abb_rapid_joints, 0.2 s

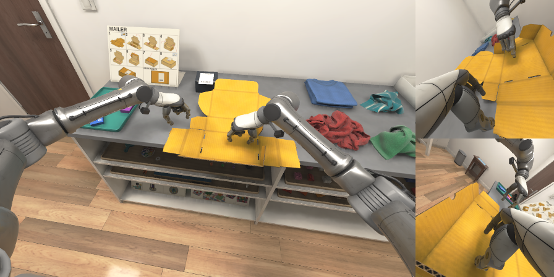R joints 47 28 -39 93 70 -72 -38, 670 -37 35, 14 3 -99, 4 100 4, 36, tips 13 15 134, 16 87 136, 7 47 81, -11 44 71. L joints 51 55 -51 92 86 -45 -20, 729 223 65, 11 -13 -98, -55 82 -17, 36, tips 13 -15 134, 16 -86 135, 7 -47 81, -11 -43 71. Torso joints 670. Base. Head 9 46. Camera 136 13 589, 69 10 -72, 15 -99 0
T_ROB_R: MoveAbsJ [47.1,27.9,-38.8,92.9,70.0,-72.0,-37.8], vmax, fine, tool0;
T_ROB_R: g_MoveTo 36.4;
T_ROB_R: Set_thumb [12.6,14.5,134.3];
T_ROB_R: Set_index [16.1,87.1,135.8];
T_ROB_R: Set_middle [6.7,47.0,80.7];
T_ROB_R: Set_ring [-11.1,43.6,71.2];
T_ROB_L: MoveAbsJ [50.8,54.9,-50.7,91.8,86.2,-45.1,-20.4], vmax, fine, tool0;
T_ROB_L: g_MoveTo 35.6;
T_ROB_L: Set_thumb [12.7,-14.7,133.9];
T_ROB_L: Set_index [16.3,-86.5,135.1];
T_ROB_L: Set_middle [6.6,-46.6,80.6];
T_ROB_L: Set_ring [-10.8,-43.3,71.3];
Set_torso [669.6];
Set_base [0.0,0.0,0.0];
Set_head [8.5,45.8];

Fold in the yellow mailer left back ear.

T_ROB_R: MoveAbsJ [45.6,27.2,-39.7,91.1,69.0,-69.9,-39.8], vmax, fine, tool0;
T_ROB_R: g_MoveTo 36.2;
T_ROB_R: Set_thumb [12.3,14.7,134.3];
T_ROB_R: Set_middle [6.7,47.4,80.4];
T_ROB_R: Set_ring [-11.1,43.7,71.2];
T_ROB_L: MoveAbsJ [52.5,49.6,-51.0,80.2,87.1,-44.6,-24.3], vmax, fine, tool0;
T_ROB_L: g_MoveTo 35.2;
T_ROB_L: Set_thumb [13.2,-14.7,133.5];
T_ROB_L: Set_index [16.1,-85.9,135.2];
T_ROB_L: Set_middle [6.6,-46.6,80.7];
T_ROB_L: Set_ring [-10.8,-43.1,71.9];
